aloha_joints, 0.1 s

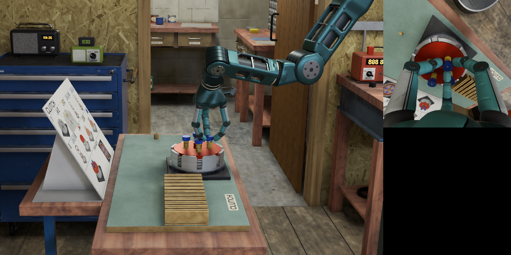R joints -18 28 75 -41 -104 -94, 527 73 123, 0 0 -100, -21 98 0, 24, tips 0 -20 151, 18 11 152, -18 10 152. Torso joints 839. Base. Camera 555 1655 597, 1 -96 -27, -100 -2 2
[-0.318, 0.489, 1.314, -0.718, -1.815, -1.641, 0.16, 0.000, -0.020, 0.151, 0.018, 0.011, 0.152, -0.018, 0.010, 0.152, 0.839, 0.000, 0.000, 0.000]

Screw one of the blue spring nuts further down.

[-0.308, 0.388, 1.480, -0.638, -1.565, -2.053, 0.18, 0.000, -0.022, 0.152, 0.019, 0.011, 0.153, -0.019, 0.011, 0.152, 0.839, 0.000, 0.000, 0.000]
